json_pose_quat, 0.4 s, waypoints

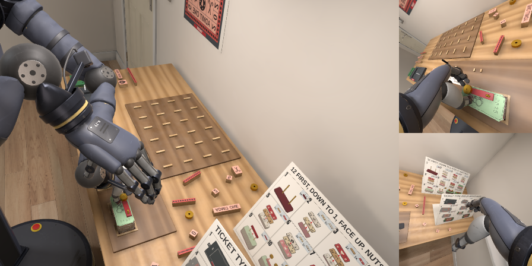R 572 -214 466, 0 0 -100, 100 0 0, 96, tips 15 -12 123, 21 106 124, 4 106 125, -13 107 122, -28 104 102. L 453 44 74, 0 0 -100, -22 -98 0, 31, tips 15 -24 124, 24 -70 125, 6 -70 125, -10 -40 66, -22 -39 59. Base. Camera 730 -554 882, -8 77 -64, 98 18 10
{"right": {"position": [0.572, -0.214, 0.466], "rotation": [0.000, -0.707, -0.707, 0.000], "gripper": 0.096, "thumb": [0.015, -0.012, 0.123], "index": [0.021, 0.106, 0.124], "middle": [0.004, 0.106, 0.125], "ring": [-0.013, 0.107, 0.122], "little": [-0.028, 0.104, 0.102]}, "left": {"position": [0.453, 0.044, 0.074], "rotation": [0.000, 0.994, -0.111, 0.001], "gripper": 0.031, "thumb": [0.015, -0.024, 0.124], "index": [0.024, -0.070, 0.125], "middle": [0.006, -0.070, 0.125], "ring": [-0.010, -0.040, 0.066], "little": [-0.022, -0.039, 0.059]}, "base": [0.000, 0.000, 0.000]}

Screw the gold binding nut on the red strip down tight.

{"left": {"position": [0.453, 0.043, 0.074], "rotation": [-0.001, 0.999, -0.046, -0.002], "thumb": [0.014, -0.024, 0.124], "middle": [0.006, -0.069, 0.125], "little": [-0.021, -0.039, 0.059]}}
